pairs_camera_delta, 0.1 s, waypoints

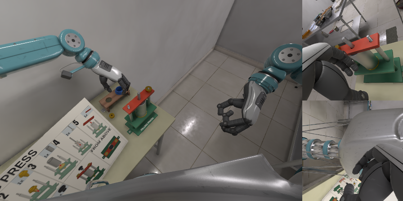R 208 60 410, -66 37 66, -17 78 -61, 13, tips 17 27 106, 17 67 108, 6 43 74. L -144 -43 546, 1 57 82, -100 -7 6, 44, tips 15 -17 125, 24 -76 125, 7 -76 126. Base. Camera 624, 0 -57 -82

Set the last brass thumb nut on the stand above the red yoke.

R: position x=+0 y=+0 z=+0 rotation rx=+0.4 ry=+0.2 rz=-0.2 grip=+1 thumb thumb_x=-1 thumb_y=+0 thumb_z=+0 index index_x=+0 index_y=+0 index_z=+0 middle middle_x=+0 middle_y=+0 middle_z=+0 | L: position x=-40 y=+23 z=+33 rotation rx=+0.1 ry=-2.1 rz=-2.3 grip=-1 thumb thumb_x=+0 thumb_y=+0 thumb_z=+0 index index_x=+0 index_y=+0 index_z=+0 middle middle_x=+0 middle_y=+0 middle_z=+0 | base forward=+0 left=+0 turn_left=+0.0
